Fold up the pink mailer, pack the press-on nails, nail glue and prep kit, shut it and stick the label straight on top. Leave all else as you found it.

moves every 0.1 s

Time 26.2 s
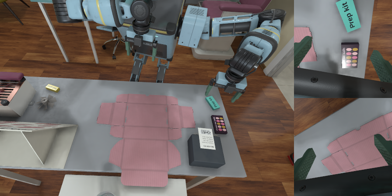C553 R494615394500600500596500471110e420573410 L588641356500600500596500471110e636580416

hold
R500498500e500503498 L500498500
R500492500e502505495 L500491500e501495500
R500484501e503501495 L500484500e501488501
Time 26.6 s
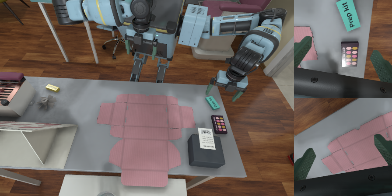C553 R494612394500600500596500471110e420574409 L588638356500600500596500471110e636579416

R500478501e504496496 L500478500499500500500e500483501
R500475500499500500500e505492497 L500474500e500480502
R500478500e504490499 L500478500e500480501
R500480500e503488500 L500480500e499480501
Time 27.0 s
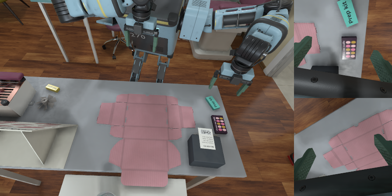C553 R494602394500600499596500471110e422571408 L588628356500600499596500471110e636571417

R500483500e503488500 L500483500e499481501
R500482500e503488500 L500482500e500481501
R500480500e503486501 L500480500e500479501
R500481500e503485501 L500480500e499478501
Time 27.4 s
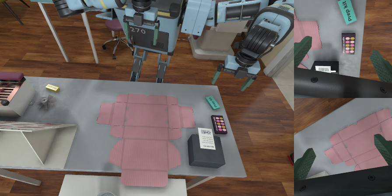C553 R494593394500600499596500471110e423565408 L588619356500600499596500471110e636562417

R500483500e503486501 L500483500e499479501
R500484500e503488501 L500484500e499480500
R500486500e502490501 L500486500e499479499
R500493499501500500500e501495500 L499493500501500500500e499482498
